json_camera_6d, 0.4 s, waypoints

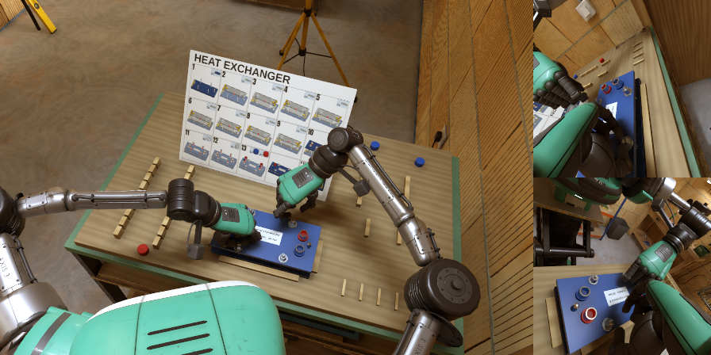R 64 85 927, -4 59 80, -90 32 -28, 13, tips 17 26 106, 18 65 107, 7 43 74, -10 40 66, -21 39 59. L -63 155 919, -3 58 81, -99 12 -12, 2, tips 17 -34 106, 18 -58 108, 7 -45 63, -10 -43 56, -22 -42 51. Base. Camera 907, 4 -59 -81
{"right": {"position": [0.064, 0.085, 0.927], "rotation": [0.425, 0.739, -0.523, -0.904, 0.320, -0.282], "gripper": 0.013, "thumb": [0.017, 0.026, 0.106], "index": [0.018, 0.065, 0.107], "middle": [0.007, 0.043, 0.074], "ring": [-0.010, 0.040, 0.066], "little": [-0.021, 0.039, 0.059]}, "left": {"position": [-0.063, 0.155, 0.919], "rotation": [0.166, 0.804, -0.571, -0.986, 0.119, -0.120], "gripper": 0.002, "thumb": [0.017, -0.034, 0.106], "index": [0.018, -0.058, 0.108], "middle": [0.007, -0.045, 0.063], "ring": [-0.010, -0.043, 0.056], "little": [-0.022, -0.042, 0.051]}, "base": [0.000, 0.000, 0.000]}

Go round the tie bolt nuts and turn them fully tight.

{"right": {"position": [0.064, 0.089, 0.931], "rotation": [0.438, 0.734, -0.519, -0.898, 0.331, -0.290], "gripper": 0.011, "thumb": [0.017, 0.028, 0.106], "index": [0.018, 0.066, 0.107], "middle": [0.006, 0.043, 0.074], "ring": [-0.010, 0.040, 0.066], "little": [-0.021, 0.039, 0.060]}, "left": {"position": [-0.064, 0.157, 0.918], "rotation": [0.161, 0.805, -0.572, -0.986, 0.112, -0.120], "gripper": 0.000, "thumb": [0.017, -0.052, 0.096], "index": [0.023, -0.037, 0.091], "middle": [0.007, -0.045, 0.062], "ring": [-0.010, -0.043, 0.056], "little": [-0.021, -0.041, 0.051]}, "base": [0.000, 0.000, 0.000]}
